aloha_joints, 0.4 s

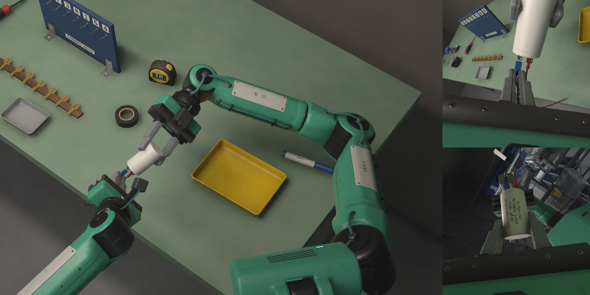R joints 58 50 -47 94 -29 72 66, 567 -168 1108, -23 97 -6, -69 -21 -69, 39. L joints 88 27 -84 117 -141 55 10, 592 -87 1071, 64 -62 -46, -70 -21 -69, 4. Torso joints 586. Camera -132 389 2427, 38 -42 -83, -74 -68 1
[1.535, 0.464, -1.469, 2.041, -2.459, 0.960, 0.182, 0.04, 1.020, 0.877, -0.825, 1.643, -0.512, 1.262, 1.151, 0.36, 0.586]

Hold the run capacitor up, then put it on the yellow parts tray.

[1.539, 0.451, -1.465, 2.038, -2.458, 0.971, 0.186, 0.00, 1.020, 0.877, -0.824, 1.643, -0.512, 1.262, 1.151, 0.27, 0.586]
